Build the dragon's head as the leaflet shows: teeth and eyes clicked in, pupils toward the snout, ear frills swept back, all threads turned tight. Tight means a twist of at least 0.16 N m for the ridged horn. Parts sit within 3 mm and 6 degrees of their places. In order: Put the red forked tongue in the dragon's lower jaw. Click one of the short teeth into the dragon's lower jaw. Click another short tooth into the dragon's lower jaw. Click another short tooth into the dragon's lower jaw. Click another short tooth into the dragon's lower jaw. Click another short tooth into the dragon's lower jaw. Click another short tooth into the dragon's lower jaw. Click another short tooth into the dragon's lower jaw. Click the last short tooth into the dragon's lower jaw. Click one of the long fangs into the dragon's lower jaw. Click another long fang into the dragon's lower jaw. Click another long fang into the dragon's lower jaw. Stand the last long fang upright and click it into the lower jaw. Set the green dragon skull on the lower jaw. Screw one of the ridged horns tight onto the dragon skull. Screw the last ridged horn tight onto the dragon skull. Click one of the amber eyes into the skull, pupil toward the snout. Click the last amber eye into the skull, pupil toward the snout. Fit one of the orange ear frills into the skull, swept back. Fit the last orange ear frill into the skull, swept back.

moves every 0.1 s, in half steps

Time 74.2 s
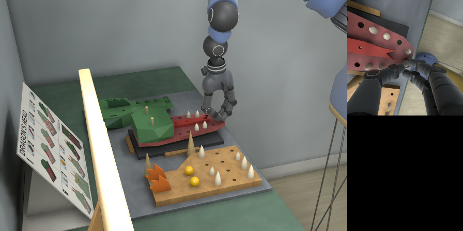C529 R533675569508599510589488544000t500488676i515513678m485503675e539535653

hold
R501500497
R501504497
R503508498
R503508498
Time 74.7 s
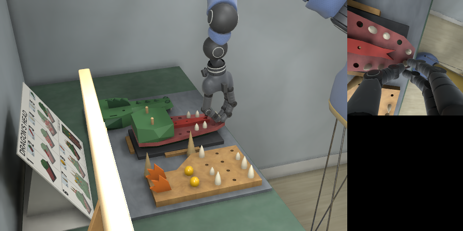C529 R533677568508599510589488544000t500488676i515513678m485503675e538536652

R503508498t500507498i500489496
R502508499
R502510499
R502514499
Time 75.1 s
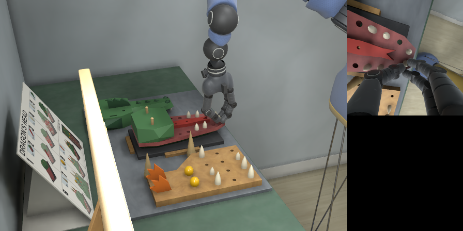C529 R533677568508599511589488544000t500489676i515514678m485503675e538536652

hold
R502498499500500500500t500507497i500490497
hold
hold
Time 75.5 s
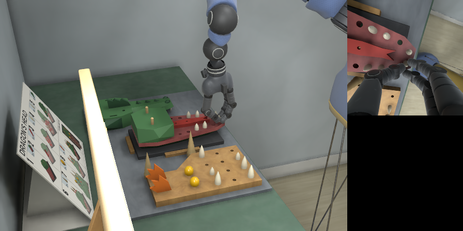C529 R533677568508599510589488544000t500490675i515515678m485503675e538537652

hold
hold
hold
R503484498t500506497i500491497m500499500
R504470495t500503499i500496499
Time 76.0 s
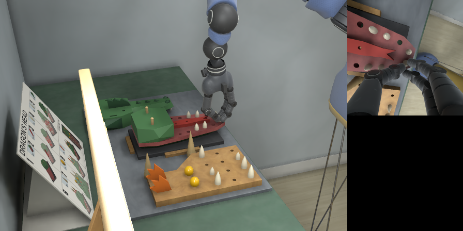C529 R533676568508599511589488544000t500490675i515513678m485504676e538536652

R508466481498498501500t500499500i500501500m500501500
R512472462500494500500t500496501i500505501m500501500
R518484436500490500500t500492501i500509501m500510501e486486441
R521494410500484500500t500489501i500509500m500515502e475490415
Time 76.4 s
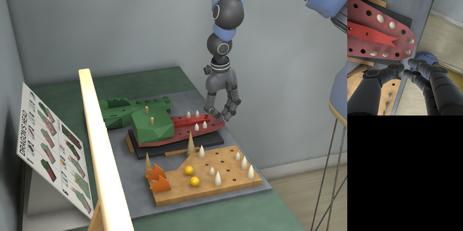C529 R535671559507599510586489549005t500485676i515517679m485508676e538532646

R526498396500480500500t500490501i500506500m500514502e473494400
R530500394500478500500m500510501e475498396
R530498394500478500500i500501500e479498396
R528500395500478500500e482502399
